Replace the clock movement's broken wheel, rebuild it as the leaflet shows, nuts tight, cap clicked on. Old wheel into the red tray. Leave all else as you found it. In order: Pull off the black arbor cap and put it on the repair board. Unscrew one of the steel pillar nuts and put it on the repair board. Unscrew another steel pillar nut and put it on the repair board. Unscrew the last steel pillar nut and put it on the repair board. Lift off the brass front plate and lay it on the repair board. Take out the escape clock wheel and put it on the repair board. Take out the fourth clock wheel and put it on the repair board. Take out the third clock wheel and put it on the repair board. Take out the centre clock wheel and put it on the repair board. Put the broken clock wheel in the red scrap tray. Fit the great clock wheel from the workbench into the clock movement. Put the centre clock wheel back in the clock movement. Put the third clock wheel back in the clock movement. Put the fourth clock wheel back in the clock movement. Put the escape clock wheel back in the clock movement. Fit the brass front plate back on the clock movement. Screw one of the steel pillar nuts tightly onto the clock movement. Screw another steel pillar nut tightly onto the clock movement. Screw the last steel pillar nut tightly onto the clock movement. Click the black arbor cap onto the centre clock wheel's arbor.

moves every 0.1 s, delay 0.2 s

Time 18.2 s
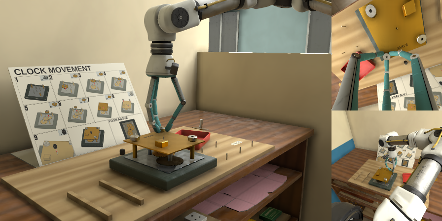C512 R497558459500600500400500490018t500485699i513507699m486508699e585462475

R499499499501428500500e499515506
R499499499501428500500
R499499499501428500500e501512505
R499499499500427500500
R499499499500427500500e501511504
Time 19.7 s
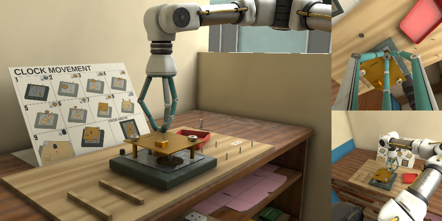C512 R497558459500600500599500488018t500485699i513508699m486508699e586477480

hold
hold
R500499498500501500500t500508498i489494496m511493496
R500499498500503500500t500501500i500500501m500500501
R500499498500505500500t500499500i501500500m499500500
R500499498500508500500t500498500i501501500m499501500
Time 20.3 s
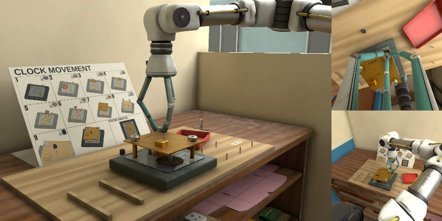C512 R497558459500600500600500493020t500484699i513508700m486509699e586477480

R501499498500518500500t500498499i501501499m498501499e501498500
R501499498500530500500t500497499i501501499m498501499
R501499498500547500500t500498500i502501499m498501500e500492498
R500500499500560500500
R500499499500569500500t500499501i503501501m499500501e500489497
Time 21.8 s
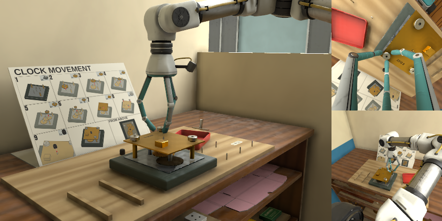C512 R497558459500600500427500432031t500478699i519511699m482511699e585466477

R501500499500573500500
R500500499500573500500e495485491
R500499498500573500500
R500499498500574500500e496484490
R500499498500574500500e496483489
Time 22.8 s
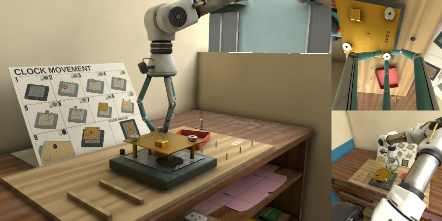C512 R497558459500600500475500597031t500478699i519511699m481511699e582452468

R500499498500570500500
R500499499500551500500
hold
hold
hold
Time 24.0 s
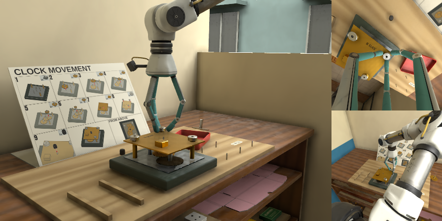C512 R497558459500600500556500583024t500482699i516509699m484509699e581447465

Rt500499500i496498500m500501500
Rt500502500i497498499m504498499
Rt500506498i492495497m510495496
R501500498500492500500t500504499i495497498m507496498
R501500498501476500500i495497498
R500499499501457500500
R500499499500441500500i494496498m506498498e505519515
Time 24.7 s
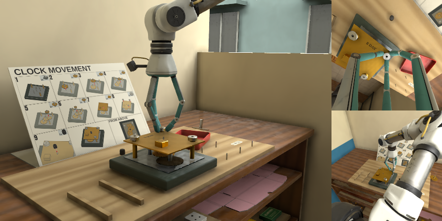C512 R497558459500600500550500587020t500483699i514508699m485508699e581448465

R500499499500433500500m507500498
R500499498500429500500e505519514
R500499498500427500500t500504499i494495498m508499498
R500500498500427500500i493494497m509499497e505520513
R500500499500427500500t500505498m510498497
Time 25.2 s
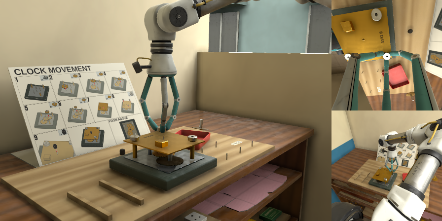C512 R497558459500600500463500593020t500483699i514509699m485508699e583455471

R500499499500427500500i493493497e503520511
R500499498500427500500i492494497
R500499498500427500500m509499498e502516508
R500499498500427500500
R500499498500426500500e501514506
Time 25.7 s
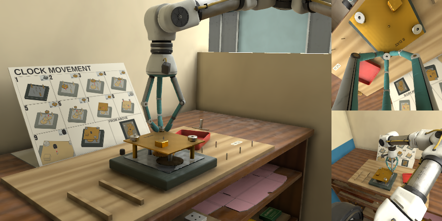C512 R497558459500600500401500516020t500484698i514508699m486508699e585463476

R500499498500426500500
R500499498500427500500e501513506
R500499498501427500500
R500499498501427500500
R500499498501427500500e501514505
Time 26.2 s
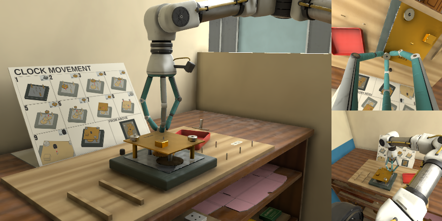C512 R497558459500600500435500424020t500484698i514508699m486508699e585468478

R500499499500427500500
R500499499500427500500e501512504
R501499499500427500500
R501499499500426500500e501509503
R501499499500426500500
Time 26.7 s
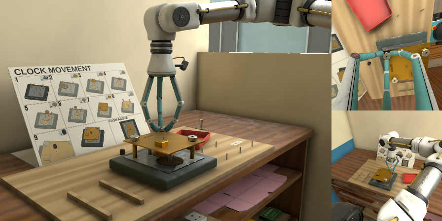C512 R497558459500600500531500405020t500484698i514508699m486508699e586474480

R500499499501427500500
R500499499501427500500e501511503
R500499499500439501500
R500499499500461500500
R500499499500482500500t500503500i494495498m508500498
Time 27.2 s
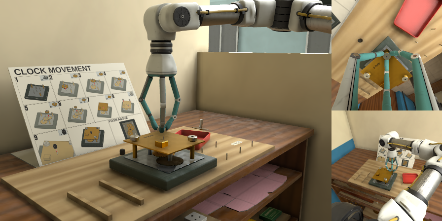C512 R497558459500600500597500476020t500484698i514508699m486508699e586477481

Rt500502500i495496498m506500498
Ri494495498m507500498
Rm506499498
Ri495496498m505499498
R500500499500501500500t500501500i498499500m502500500
R500500499500502500500t500499500i501500500m500501500
R500500499500504500500t500498500i501501500m499501500
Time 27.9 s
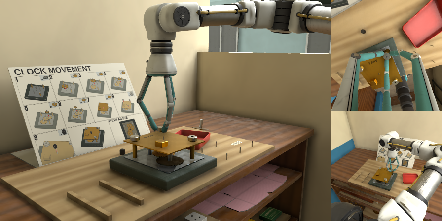C512 R497558459500600500600500491021t500483699i514508699m485509699e586478481

R501500498500507500500t500498500i502501500m499501500
R500499498500518500500t500497500i502501500m498501500e500496499
R500499498500530500500i503501500m498501500
R500498498500547500500i502501500m497501500
R500499499500560500500t500499500i502501500e499493498
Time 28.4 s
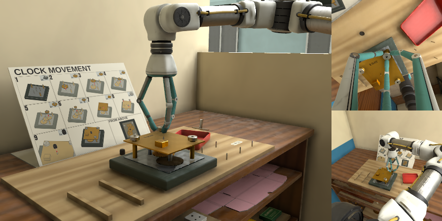C512 R497558459500600500597500474027t500480699i517510700m483510700e586477481

R500499499500568500500
R500499499500572500500t500499500e499490497
R500499498500573500500
R501499499500573500500e498489496
R501500499500573500500
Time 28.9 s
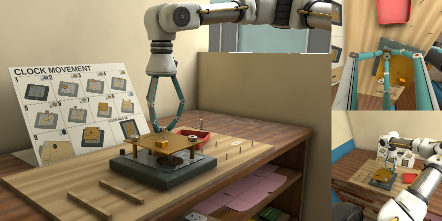C512 R497557459500600500539500408031t500478699i519511700m481511700e586474480

R500499499500573500500
R500499498500573499500e498489496
R500499498500573500500
R500499499500573500500e497486494
R500499498500573500500
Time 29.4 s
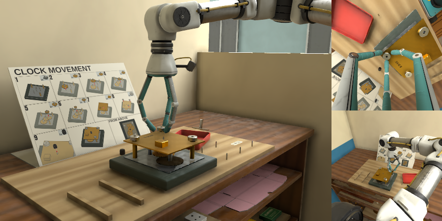C512 R497558459500600500442500419031t500478699i519511700m481511700e585469478

R500500499500573500500e498487494
R500499499500573500500
R500498498500573500500e499485493
R501500498500573500500
R500500499500573500500e497486492
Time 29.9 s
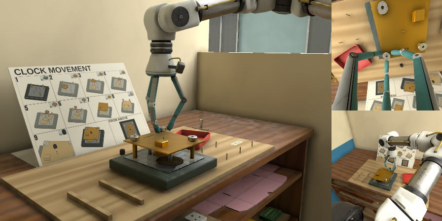C512 R497557459500600500400500508031t500478699i519511700m481511700e585463476

R500499499500573500500
R501498499500573500500e497483490
R500499499500573500500
R500499499500573500500e496482488
R500499498500573500500
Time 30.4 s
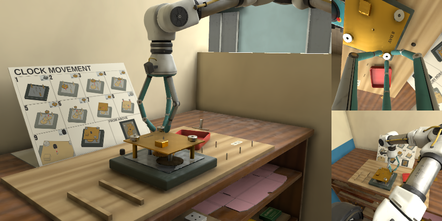C512 R497558459500600500455500589031t500478699i519511700m481511700e583456472

R500499498500574500500e494481485
R500499498500570500500
R500499499501551500500
hold
hold
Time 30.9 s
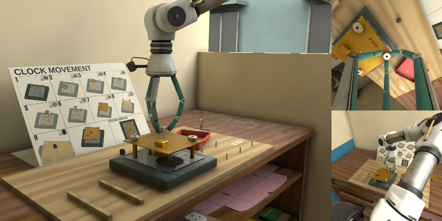C512 R497558459500600500549500587031t500478699i519511700m481511700e581449466

hold
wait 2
Rt500504500i495497500m505498500
hold
Rt500504500m505498500
Rt500504500i499500500m505497500
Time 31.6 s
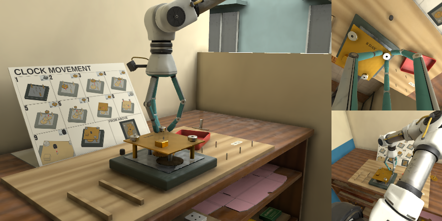C512 R497558459500600500556500583026t500480699i517509700m483510700e581448465

Rt500504501m501499500
Rt500501500i497499499m502498499
Rt500504498i491495497m507495497
Rt500506497i489493496m510494496
R500499499500491500500i490494497
R500499498500475500500t500505498i493495497m508496497e503508507
R500499498500457500500t500504499i494496498m506497498
R500499498500442500500i495495498m507497498e506517514
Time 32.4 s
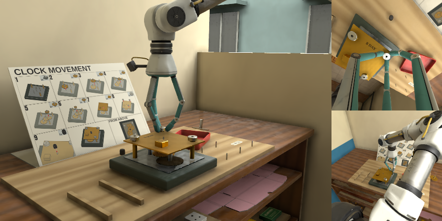C512 R497558459500600500552500585020t500484699i514509699m486508699e581449466

R500499498500433500500t500503499
R500499498500429500500e506521515
R500499498500427500500
R501499498500427500500t500504499i494495498m508497498e504519512
R501499499500427500500t500505498i493494497m509496497
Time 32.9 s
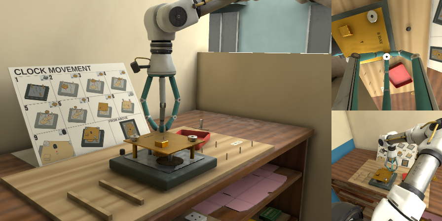C512 R497558459500600500472500596020t500483699i514509699m486508700e583456472

R500499499500427500500t500506498i492493497m510496497e503516509
R500499499500426500500
R500498499500426500500
R500499499500426500500i492494497e502517508
R500499498500427500500
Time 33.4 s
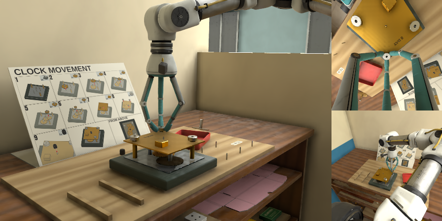C512 R497558459500600500403500525020t500484699i514508699m486508699e585463476

R500499498501427500500
R500499498501427500500e501515506
R501499499501427500500
R500499499500427500500e500512504
R500499499500426500500
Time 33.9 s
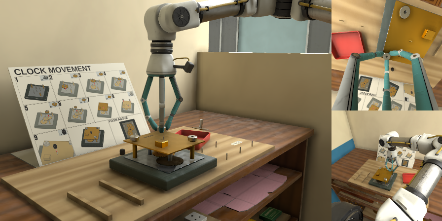C512 R497558459500600500428500430020t500483699i514508699m487508699e586469478

R500499499500426500500e499511503
R500499499501426500500
R500499499501427500500
R500499499501427500500e500511503
R500499499500427500500
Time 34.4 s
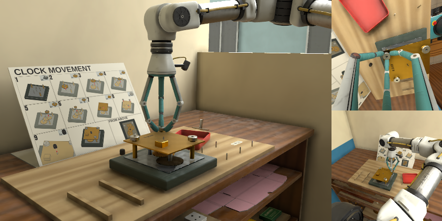C512 R497558459500600500523500403020t500484699i514508699m487508699e586474480

R500499499500426500500e500508502
R500499499500426500500t500505499i493494497m507495497
R500499499500439500500i492493497m508494497
R500499498500461500500
Rt500505499i493495498m508496497
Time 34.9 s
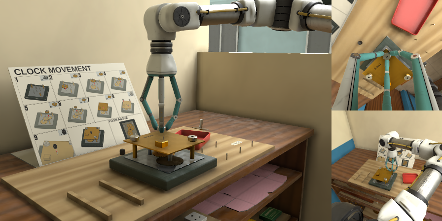C512 R497557459500600500595500470020t500484699i514508699m486508700e586478481

Rt500504499i495495498m507497498
hold
hold
R500499499500501501500t500503499i496496498m505497498
R500499499500502500500t500501500i498499500m502499500
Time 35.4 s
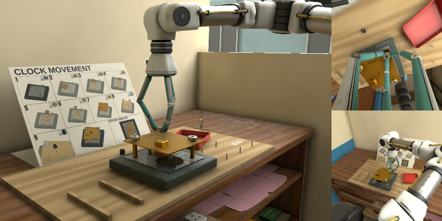C512 R497557459500600500600500493020t500483699i515508700m486508700e586478481

R500499499500504500500t500499500i500501500m499500500
R500499498501507500500t500499500i501501500m499501500
R500499498501518500500t500498500i502501500m498501500e500496499
R500499498500530500500t500497500i502501500m498501500
R500499499500547500500t500497500i503501500m497501500
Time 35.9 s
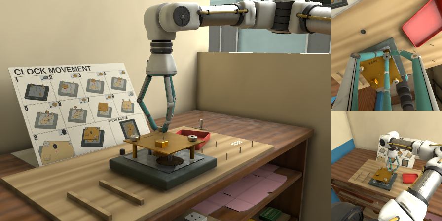C512 R497557459500600500599500488023t500482699i516509700m485509700e586478481

R500500499500560500500m497501500e500492498
R500499499500568500500t500499500
R500499499500572500500
R500499498500573500500e501491498
R500499499500574500500
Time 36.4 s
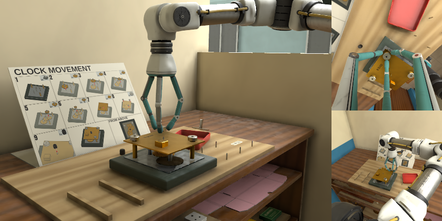C512 R497557459500600500567500425030t500479699i519510700m481511700e586475480

R500499499500573500500e498489496
R500499499500573500500
R501499499500573500500e499489496
R501500498500574500500
R500499498500574500500
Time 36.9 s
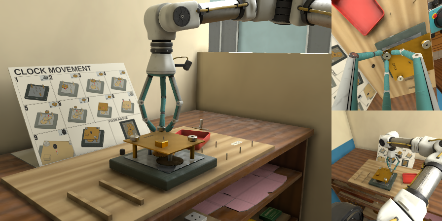C512 R497557459500600500470500404030t500479699i519510700m481511700e586471479

R500499498500574500500e497487494
R500499499500573500500
R500499499500573500500e499484493
R500499499500573500500
R500499499500573500500e497485492
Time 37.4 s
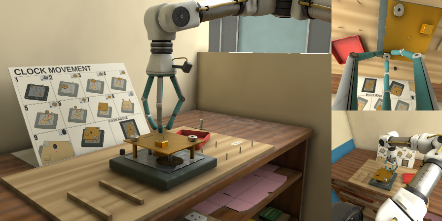C512 R497557459500600500403500477030t500479699i519510700m481511700e585465476

R500500499500573500500
R500499498500574500500e497484491
R501499498500574500500
R500498498500574501500e497483490
R501499499500573500500
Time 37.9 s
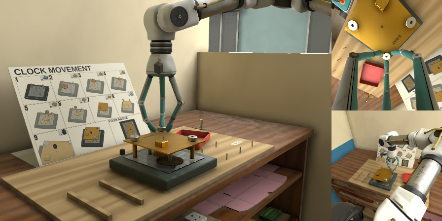C512 R497558459500600500430500571030t500479699i519510700m481511700e584458473

R500499499500573500500e496481487
R500500499500573500500
R500499499500570500500e493482485
R500499498500551500500
hold
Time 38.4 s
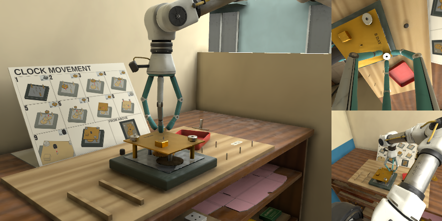C512 R497558459500600500525500597030t500479699i519510700m481511700e582451468

R500499499
hold
hold
hold
Rt500504501i495498500m505497500
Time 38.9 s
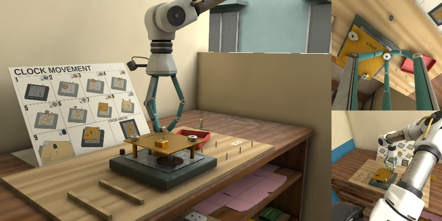C512 R497557459500600500556500583030t500479699i519510700m481511700e581449466

hold
Rt500505500i495497500m505497500
Rt500506500i495497500m506497500
Rt500503499i497498499m504498499
Rt500507498i492496497m509495497
Rt500508497i490494496m511494495
Ri490495496
R501499499501491500500m510494496
R501499499501475500500
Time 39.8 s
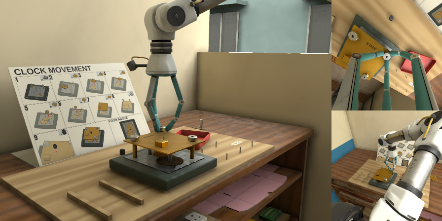C512 R497557459500600499556500583020t500484700i514508700m486508700e581449466

R501499499500457500500e505513511
R501499499500442500500
R500498499500433500500i492494497m511496496e505519514
R500499499500429500500
R500498499500427500500m511498497e503521513
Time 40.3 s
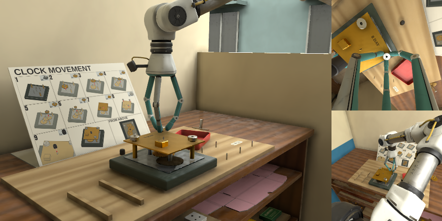C512 R497557459500600500502500600019t500484700i513509700m485506700e583453470

R500498498500427500500
R500498498500427500500e503518510
R500498498500427500500i492492497m511499497
R500498498500426500500e502516508
R500498499500426500500
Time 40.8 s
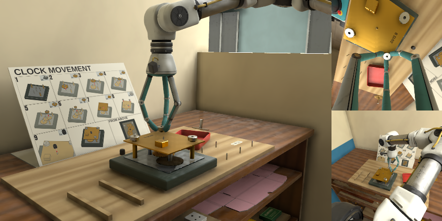C512 R497557459500600500416500554019t500484700i513509700m486507700e585461474

R499498498500426501500e501515507
R500498498500427500500
R500498498500427500500e501514507
R500498498500427500500
R500498498500426500500e501513505
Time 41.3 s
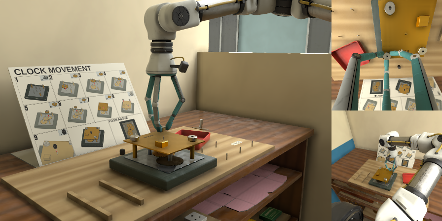C512 R497557459500600500411500455019t500484700i514509700m486507700e585467477

R500498498500426500500
R500498498501426500500e502510504
R500498498501427500500i491491496m511499497
R501497498501427500500
R501498498500427500500e501513504
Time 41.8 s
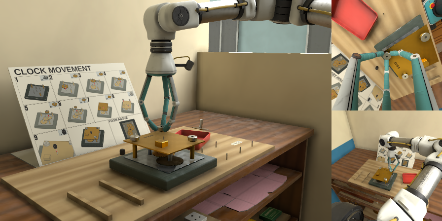C512 R496557459500600500493500400019t500484700i514509700m486508700e586472479

R501498499500427500500
R501499499500427500500i490494496m509497497e501510503
R501499499500427500500
R501499499500426500500e500508502
R501499499500439500500
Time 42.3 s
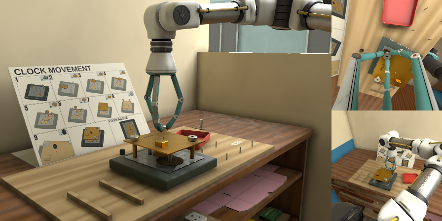C512 R497557459500600500581500442020t500484700i516508700m488509700e586476480

R500499499500461500500
hold
R500499499501494500500
hold
Rt500506498i489494496m508496497
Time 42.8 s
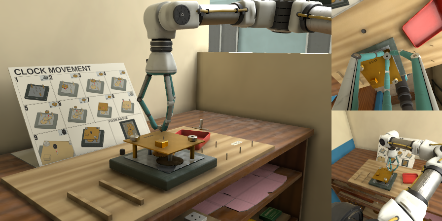C512 R497557459500600500600500493019t500484700i515508700m488509700e586478481

R501499499500500500500
R501497499
R501495499
R500490499500504500500
R499486500500509500500
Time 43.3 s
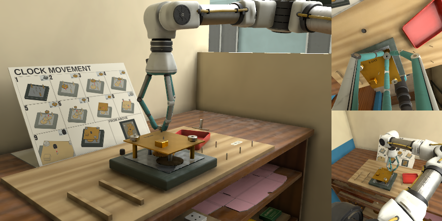C512 R497556459500600500600500494019t500484699i515508700m487508700e586478481

R494483503500520500500
R489483508500531500500e493489494
R481487514500542500500
R476492520500550500500
R472497523501553500500
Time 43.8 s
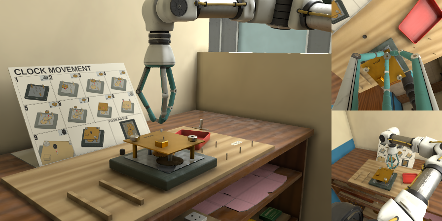C512 R494551461500600499593500464019t500484699i515508700m487508700e584474479

R472501523501553500500e476500487
R475505521501551500500e477500487
R478509518501548500500e479503488
R482516515501547500500e482509491
R484523512500547500500e484511492
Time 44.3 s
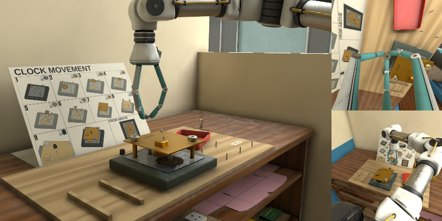C512 R483551471500600500546500411019t500484699i515508700m487508700e575474474

R488529509501550501500e486513495
R491532507501552501500e489513496
R495535503501555500500e492514497
R497537502500555501500e493515499
R499537500500551501500e495515500
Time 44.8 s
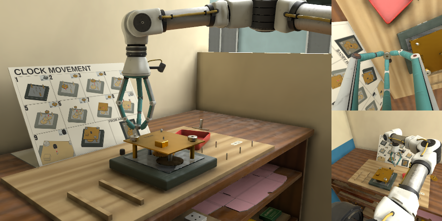C512 R478563475500600500477500403019t500484699i515508700m487508700e570478472

R500534499500543501500e495514500
R501525498500529500500
R501517498
R501510499i488494495m508497497
hold
